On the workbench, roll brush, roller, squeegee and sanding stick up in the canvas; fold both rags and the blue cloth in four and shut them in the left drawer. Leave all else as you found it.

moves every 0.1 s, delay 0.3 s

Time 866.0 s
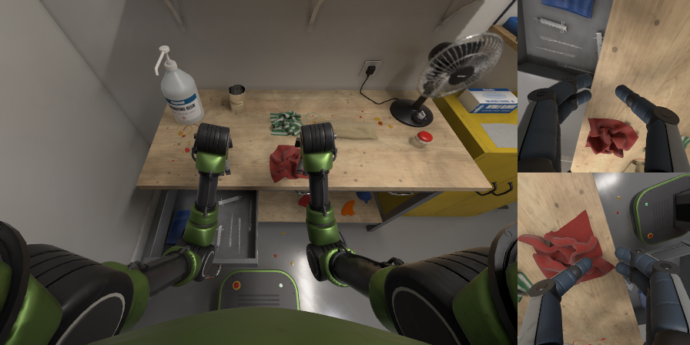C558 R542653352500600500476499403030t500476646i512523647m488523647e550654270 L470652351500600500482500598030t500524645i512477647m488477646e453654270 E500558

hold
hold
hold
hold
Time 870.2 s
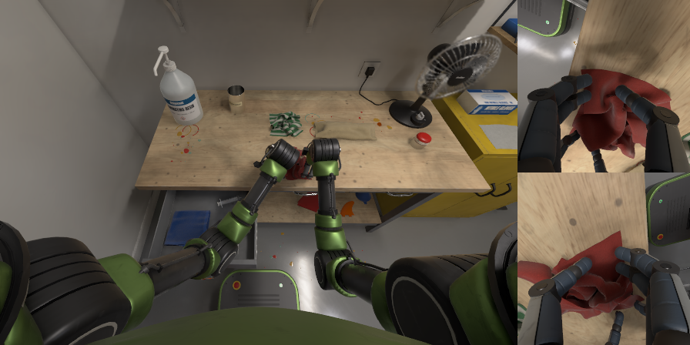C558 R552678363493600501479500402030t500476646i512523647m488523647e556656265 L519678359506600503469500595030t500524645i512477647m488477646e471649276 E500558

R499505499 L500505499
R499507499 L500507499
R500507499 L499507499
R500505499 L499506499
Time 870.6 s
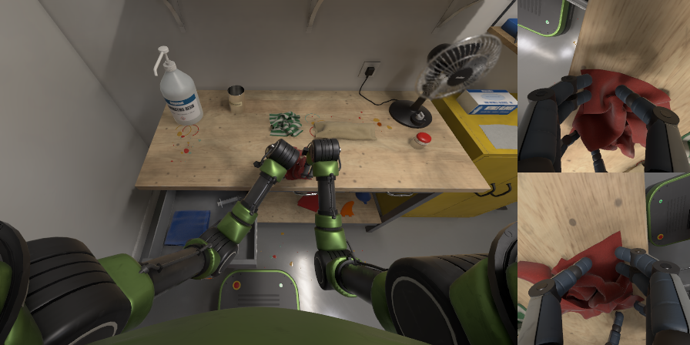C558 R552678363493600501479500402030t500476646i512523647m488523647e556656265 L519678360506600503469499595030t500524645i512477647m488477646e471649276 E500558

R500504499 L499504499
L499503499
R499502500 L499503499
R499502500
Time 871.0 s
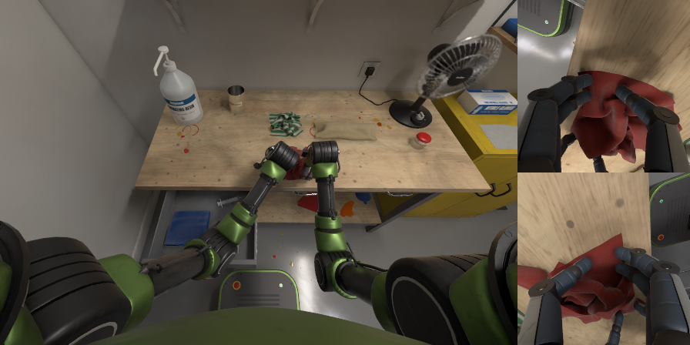C558 R552681363493600501479500402030t500476646i512523647m488523647e556656264 L519680360506600503469500595030t500524645i512477647m488477646e471650275 E500558

hold
hold
Rt500505500i500496501m500494500 Lt500496500i500504500m500504500
L499502499
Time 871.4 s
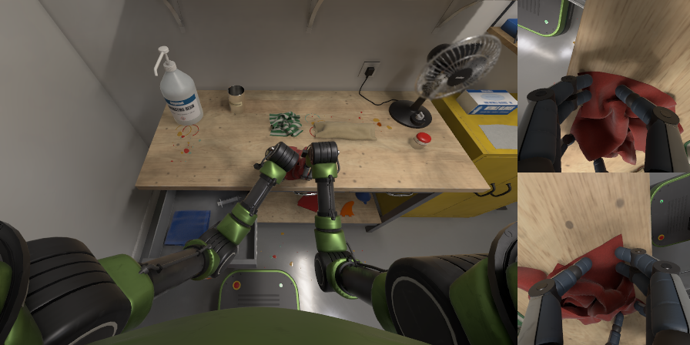C558 R552681363493600501479500402029t500476646i512523646m488523647e556656265 L519681360507600503468500595030t500524645i512477646m488477646e471650276 E500558

Rt500505500m500494499 Lt500496500m500504500
Rt500505500i500495500m500494499 Lt500496500i500503500m500504500
Rt500505500i500495500m500494500 Lt500496500i500503501m500504500
Rt500505500i500495500 Lt500496500i500503501m500504500
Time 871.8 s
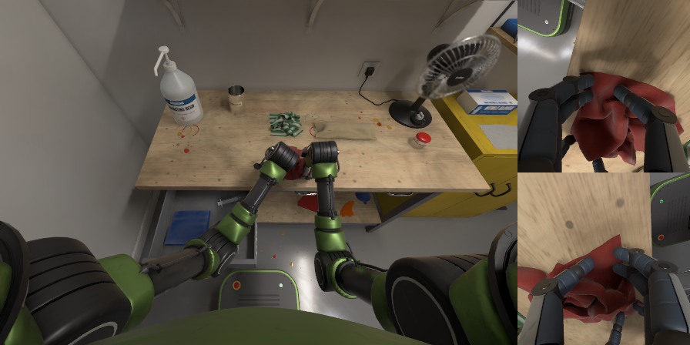C558 R552681363493600501479500402022t500480646i512520646m488518647e556656265 L519681360507600502468500595024t500521645i512480646m488480646e471650276 E500558

Rt500505500i500496500m500495500 Lt500496500i500503501m500504500
Rt500505500i500496501m500494500 Lt500496500i500504500m500504500
Rt500505500m500494500 Lt500496500m500504500
Rt500505500i500496501m500494500 Lt500496500i500503500m500504500
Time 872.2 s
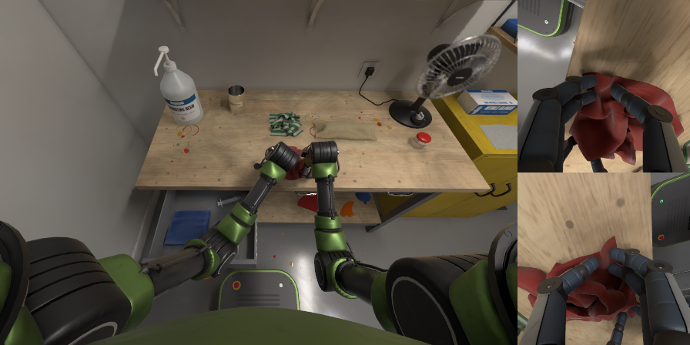C558 R552681363493600501479500402012t500485646i512515646m488513647e556656265 L519681360507600503468500595017t500517645i512483646m488484646e471650276 E500558

Rt500505500i500496501m500494500 Lt500496500i500503501m500504500
Rt500506499i500495500m500493499 Lt500495500m500504500
Rt500505499i500495500 Lt500495500i500504500m500504500
Rt500502499i500494500m500497499 Lt500499499i500499500m500505500
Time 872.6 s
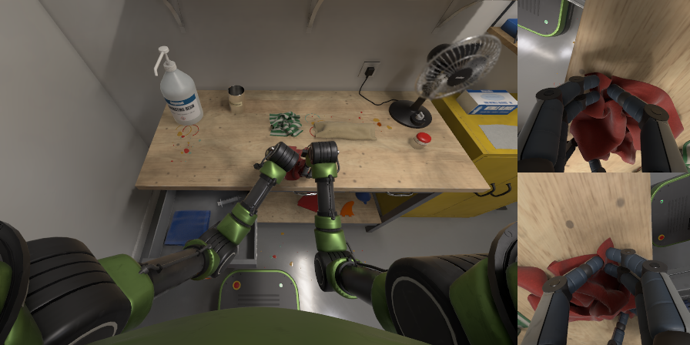C558 R552681363493600501479500402001t500490646i512511647m488507647e556656265 L519681360507600503468499595008t500513645i512486646m488489646e471650276 E500558

Rt500509496i500495498m500492497 Lm500505500
Rt500522489i500486493m500482491 Lm500505500
Rt500532480i500478488m500474485 Lt500499500m500505500
Rt500535477i500475486m500471483 Lm500501500
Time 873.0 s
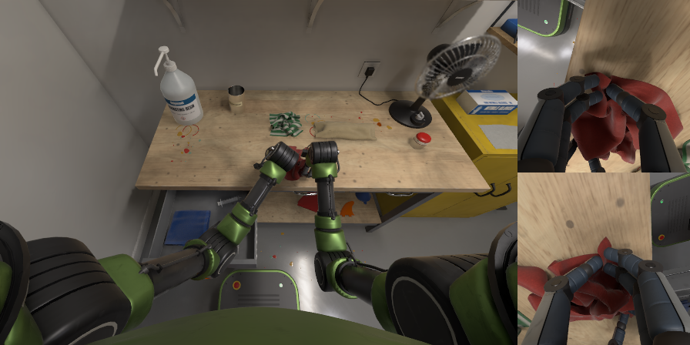C558 R552681364493600501479500402000t500490647i512508647m488506648e556656265 L519681360506600503468499595006t500512646i512486646m488493647e471650276 E500558

Lt500488494i500509497m500509495
Rt500534477 Lt500476487i500518493m500518490
Rt500530480i500479488 Lt500469480i500525488m500524485
Lt500471482
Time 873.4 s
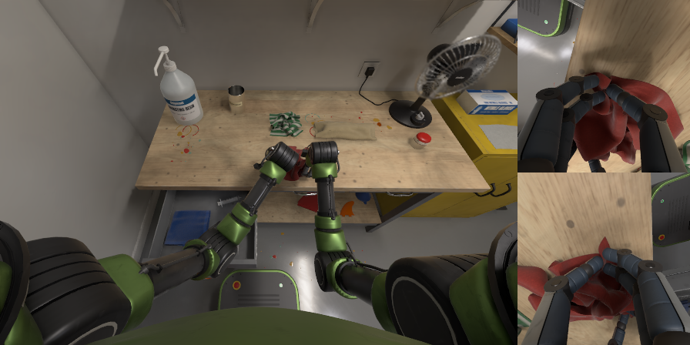C558 R552681364493600502479500402000t500492646i512507646m488505648e556656265 L519681360507600503469499595004t500512646i512486646m488496647e471650276 E500558

Li500517491
hold
hold
hold
hold
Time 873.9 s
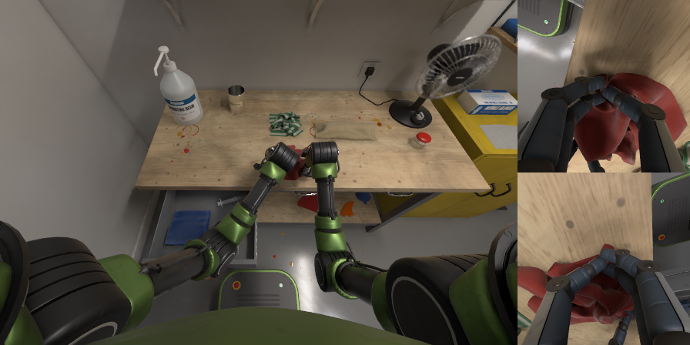C558 R552681363493600502479500402000t500495645i512504645m488504647e556656265 L519681360507600503468499595000t500506643i512493643m488497646e471650276 E500558

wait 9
R500499499 L499499499
R500497499 L499497499
R500494499 L500494499
R499490499 L500490499t500475484
R499486499t500529480 L500486499
R499483498 L499483499
R499481499 L499480499
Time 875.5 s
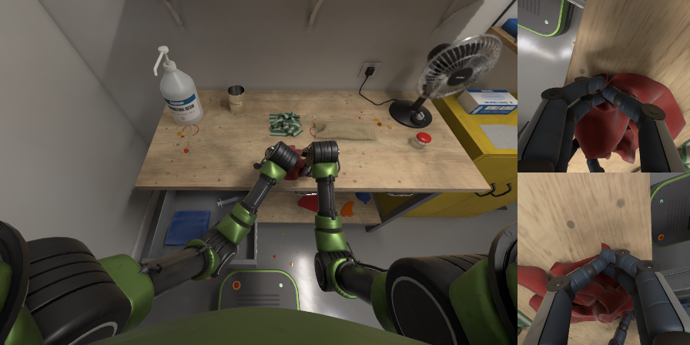C558 R552680363493600501479500402000t500496644i512504645m488504647e556656264 L519680359506600503468500595000t500506643i512493644m488497646e470650275 E500558

R499480499 L499480499
R499485499 L500485499
R500492499
hold
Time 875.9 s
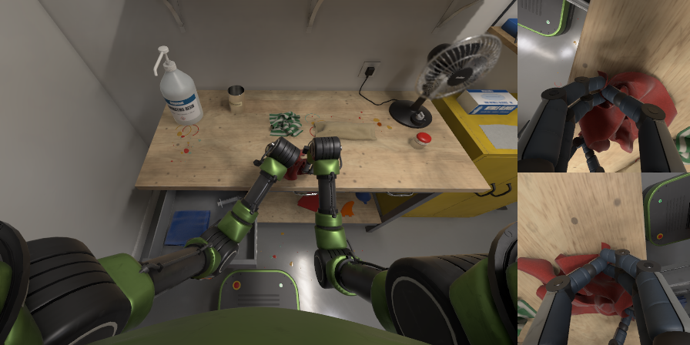C558 R552674363493600502479500402000t500496644i512504645m488504647e556656266 L519674360507600503469499595000t500506643i512493643m488497646e471649277 E500558

L499499499
R499499499
hold
hold
hold
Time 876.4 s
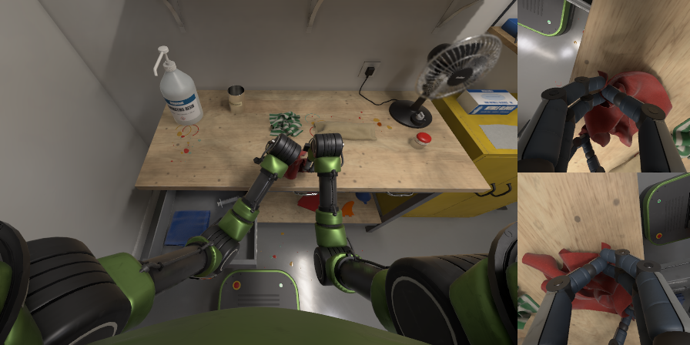C558 R552672363493600501479500402000t500496644i512504645m488504647e556655268 L519672359506600503468500595000t500506643i512493643m488497646e472649278 E500558

R497492498500500499500 L495493499500501501500
R495485497501500498500 L490485500500502501500
R491475495502500497500 L483475500501503502500
R488469494502500497500 L478468500502504503500
R486465494502500497500 L475464500502505504500
R485464494502500497500 L473463500502505504500
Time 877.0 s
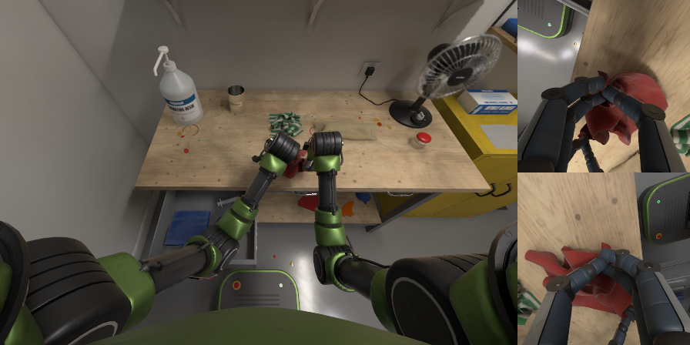C558 R552670363494600502479500402000t500496644i512504645m488504647e556655269 L518670360506600503469499595000t500506643i512493643m488497646e472648278 E500558

R484464495502500496500 L473464499502505504500
R484465495502500496500 L473465499503504504500
R483465496503499497500 L472465499503503503500
R482466495503499498500 L471465498504503502500
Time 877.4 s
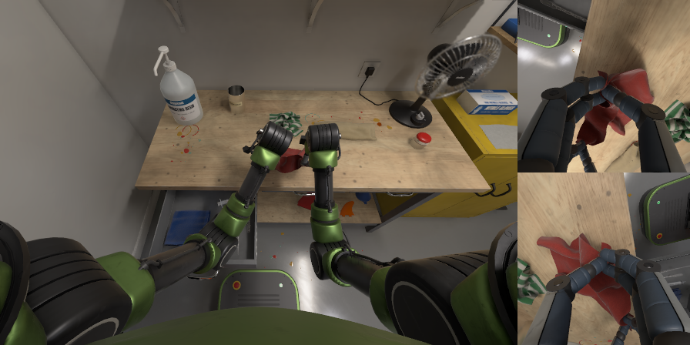C558 R547657361498600505479504402000t500496644i512504645m488504647e554654272 L509657360502600505475496597000t500506643i512493643m488497646e471648280 E500558

R481465496504498499500 L470466497504503502500
R481466496504498499500 L470467497504502502500
R480466496504498499500 L470467497504502501500
R480468496504498499500 L470468497504502501500
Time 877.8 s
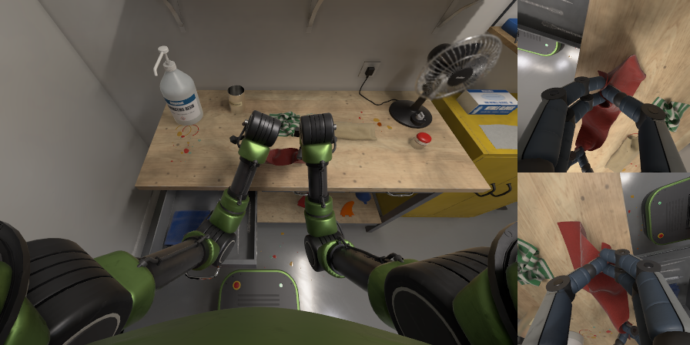C558 R541645360502600508480509402000t500496644i512504645m488504647e550652277 L499644360499600509480491597000t500506643i512493643m488497646e470647282 E500558

R481471497504498499500 L472471496504502501500
R483475498504498500500 L475475496503502501500
R486480498 L481481496
R490485498502499500500 L486486497502501500500
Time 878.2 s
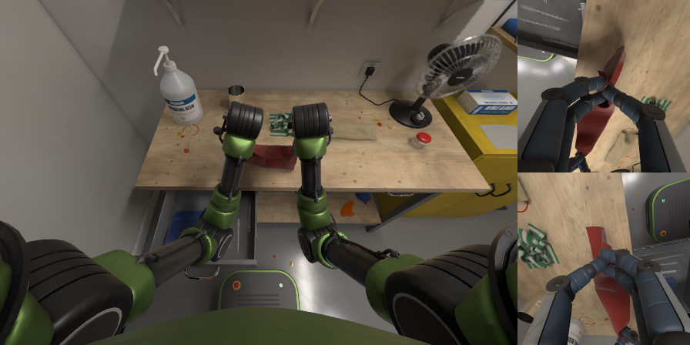C558 R535633359503599514483514402000t500496644i512504645m488504647e546649283 L488633359498599514483486597000t500506643i512493643m488497646e468647284 E500558

L492492498
R498496498
L499498499500500501500
R500499499
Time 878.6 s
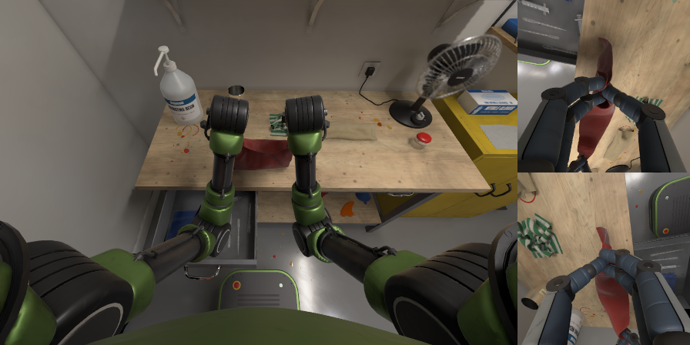C558 R530627359502599517484517403000t500496644i512504645m488504647e542647287 L482627358498599517484483597000t500506643i512493643m488497646e466646287 E500558

hold
hold
hold
hold
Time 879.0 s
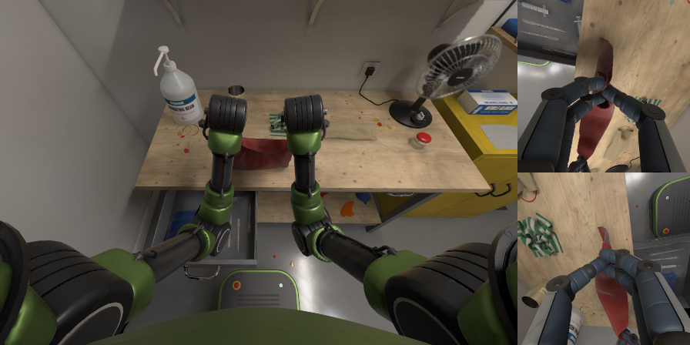C558 R530626359503598517485517403000t500496644i512504645m488504647e542646287 L481626358497598517484483597000t500506643i512493643m488497646e466646287 E500558

hold
hold
R500496499e500496500 L500496498e499496500
R500488499e500489500 L500488498e499489500
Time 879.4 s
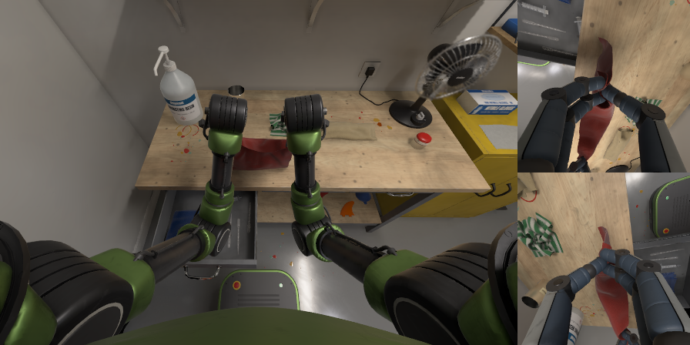C558 R530626359503599517485517403000t500496644i512504645m488504647e542646288 L481626358497598517484483597000t500506643i512493643m488497646e466646287 E500558

R500479499e500480501 L500479499e500480501
R500471498e499474503 L500471499e501474503
R500468498e498471505 L500468499e501471505
R500470498e499472503 L500470499e501472503
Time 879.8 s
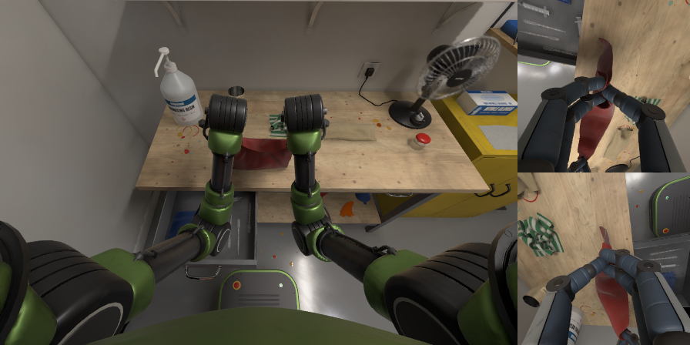C558 R530626359503599517485517403000t500496644i512504645m488504647e542647288 L481626358497598517484483597000t500506643i512493643m488497646e466646287 E500558

R500472499e499473502 L500472499e500473502
R500474499e500474500 L500475499e499475500
R499474499e500474501 L500474498e499475500
R499477499e501476498 L500477498e498476498
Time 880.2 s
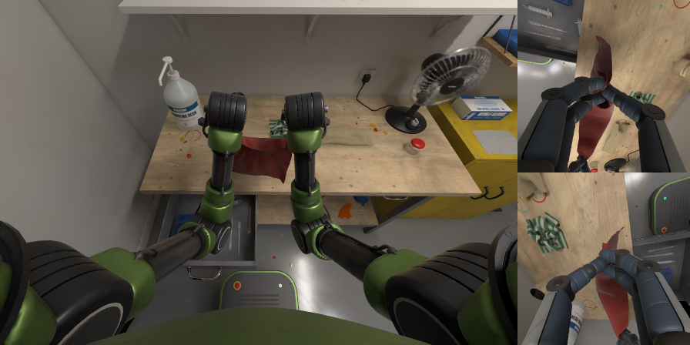C558 R530625359503598517485517403000t500496644i512504645m488504647e541647289 L481624358497598517484482597000t500506643i512493643m488497646e467646289 E500558

R500483499e502480495 L500483498e497480496
hold
hold
R500500499
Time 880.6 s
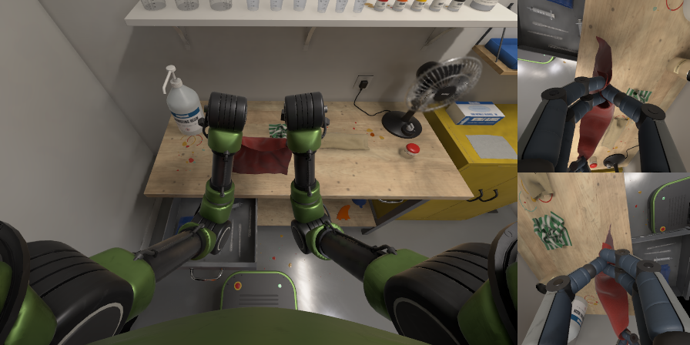C558 R530625359503599517485517403000t500496644i512504645m488504647e541647289 L481625358497598517484483597000t500506643i512493643m488497646e467646288 E500558

hold
hold
hold
hold
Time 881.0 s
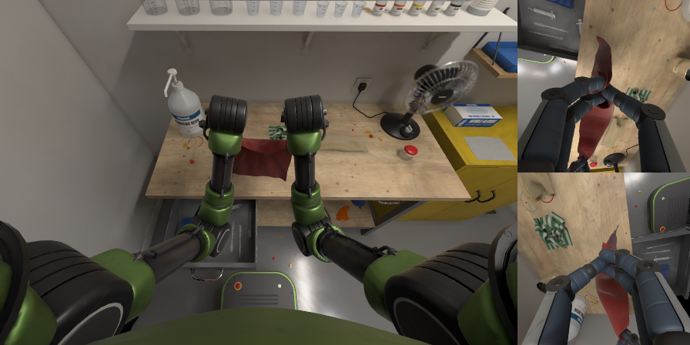C558 R530626359503599517485517403000t500496644i512504645m488504647e542646287 L481626358497598517484483597000t500506643i512493643m488497646e466646287 E500558

hold
hold
hold
hold
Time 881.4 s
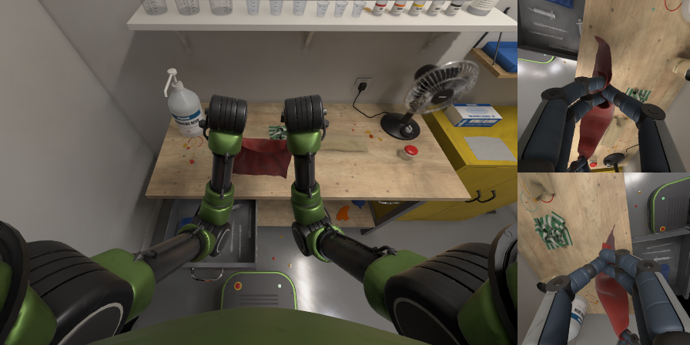C558 R530626359503599517485517403000t500496644i512504645m488504647e542646287 L481626358497598517484483597000t500506643i512493643m488497646e466646287 E500558

hold
hold
hold
hold
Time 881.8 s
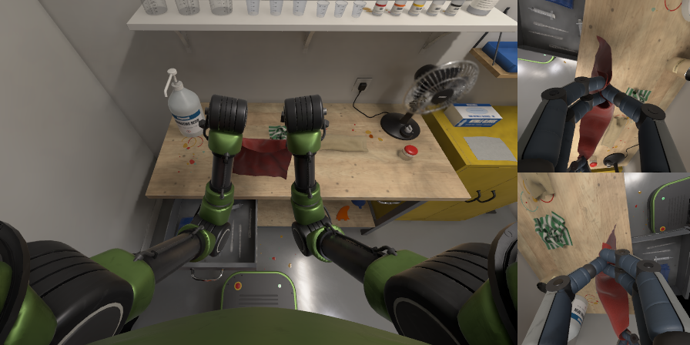C558 R530626359503599517485517403000t500496644i512504645m488504647e542646287 L481626358497598517484483597000t500506643i512493643m488497646e466646287 E500558

B499503500
B496514500
B493530500
B490542500
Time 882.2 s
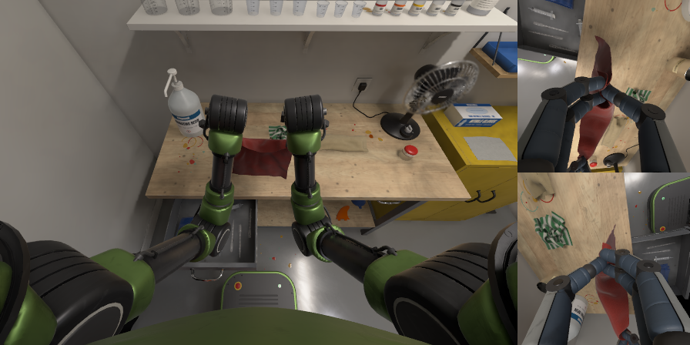C558 R530626359503599517485517403000t500496644i512504645m488504647e542646287 L481626358497598517484483597000t500506643i512493643m488497646e466646287 E500558

L489499497 B489546501
B489542501
B492530501
B497513500
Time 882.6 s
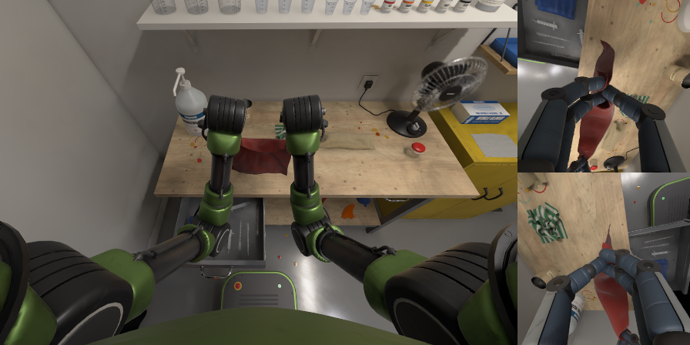C558 R528626358502599517485517403000t500496644i512504645m488504647e542646287 L480626358496598517484483597000t500506643i512493643m488497646e466646287 E500558

L513500501500500501500
L513500502
hold
hold
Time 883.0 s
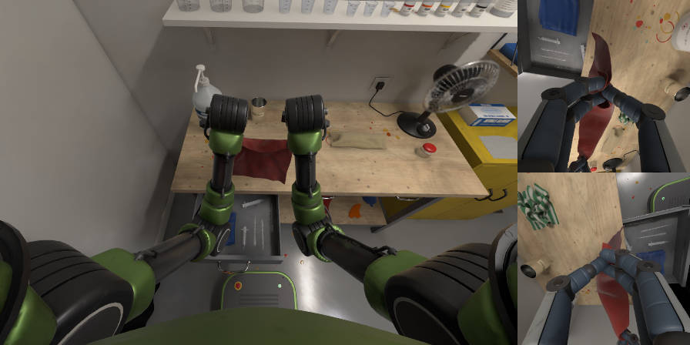C558 R532626359503598517485518403000t500496644i512504645m488504647e546646289 L483626359498598517484482597000t500506643i512493643m488497646e471646289 E500558

hold
hold
hold
hold
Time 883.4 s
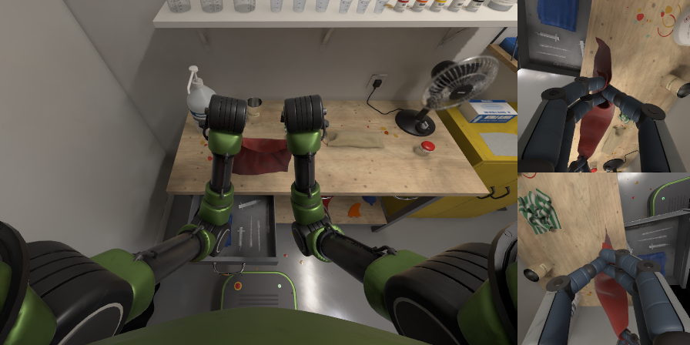C558 R529627358502599517485517403000t500496644i512504645m488504647e540646287 L481626358497598517484483597000t500506643i512493643m488497646e465646287 E500558

hold
hold
hold
hold
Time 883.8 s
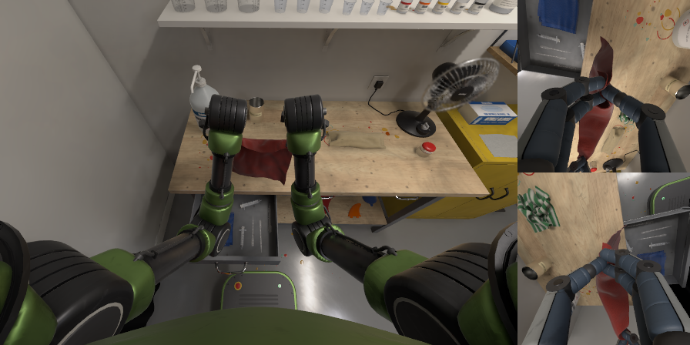C558 R530626359503599517485517403000t500496644i512504645m488504647e542646287 L481626359497598517484483597000t500506643i512493643m488497646e467646287 E500558

hold
hold
hold
hold
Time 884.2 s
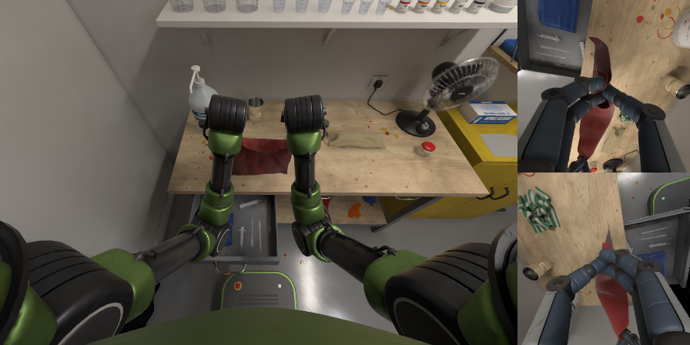C558 R530626359502599517485517403000t500496644i512504645m488504647e542646287 L481626358497598517484482597000t500506643i512493643m488497646e466646287 E500558

hold
hold
hold
hold
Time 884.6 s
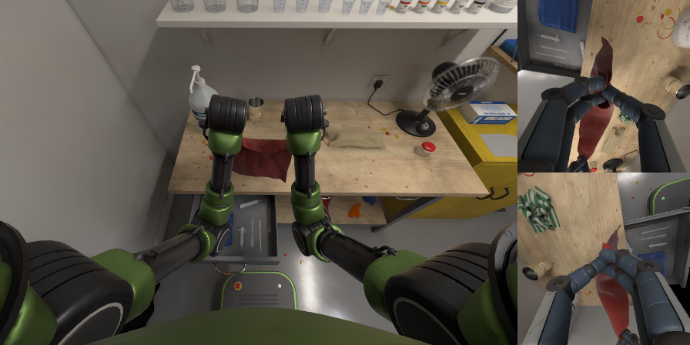C558 R530626359502599517485517403000t500496644i512504645m488504647e542646287 L481626358497598517484483597000t500506643i512493643m488497646e466646287 E500558

hold
hold
hold
hold
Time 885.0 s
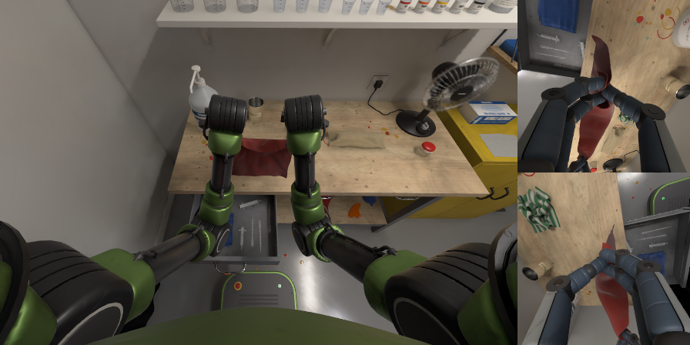C558 R530626359503599517485517403000t500496644i512504645m488504647e542646287 L481626358497598517484483597000t500506643i512493643m488497646e466646287 E500558

hold
hold
hold
hold
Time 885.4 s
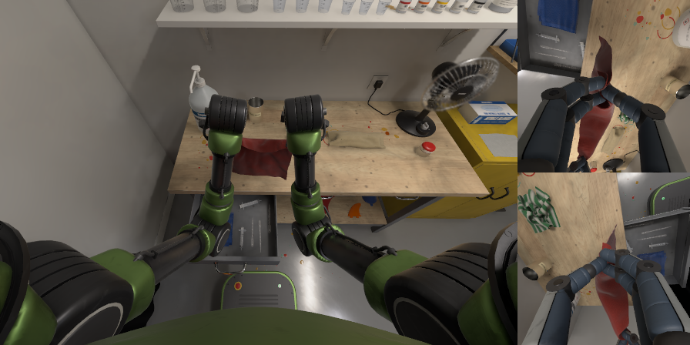C558 R530626359503599517485517403000t500496644i512504645m488504647e542646287 L481626358497598517484483597000t500506643i512493643m488497646e466646287 E500558

hold
hold
hold
hold
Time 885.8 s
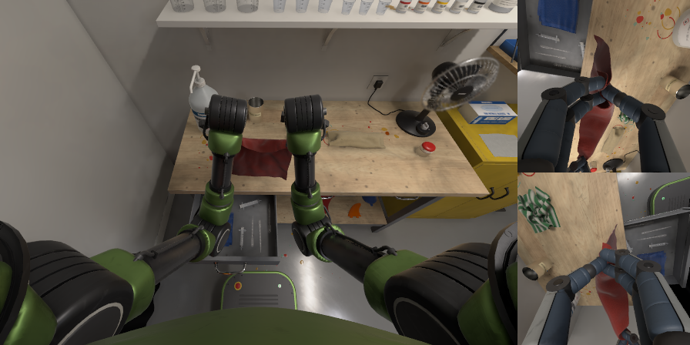C558 R530626359503599517485517403000t500496644i512504645m488504647e542646287 L481626358497598517484483597000t500506643i512493643m488497646e466646287 E500558

hold
hold
hold
hold
